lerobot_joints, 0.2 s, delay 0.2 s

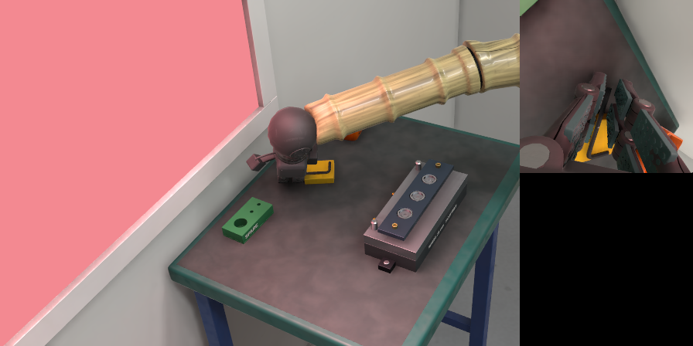R joints 106 7 71 67 77 84 -162, 972 56 830, 46 -33 -83, 54 -63 55, 14. Torso joints 402. Camera 120 808 1746, 61 -48 -62, -69 -71 -13
{"j1.pos": 106.0, "j2.pos": 6.5, "j3.pos": 71.2, "j4.pos": 67.1, "j5.pos": 77.1, "j6.pos": 83.9, "j7.pos": -162.0, "grip.pos": 12, "t1.pos": 401.8}

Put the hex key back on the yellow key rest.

{"j1.pos": 109.0, "j2.pos": 7.4, "j3.pos": 73.5, "j4.pos": 70.7, "j5.pos": 78.4, "j6.pos": 87.5, "j7.pos": -160.9, "grip.pos": 35, "t1.pos": 402.7}
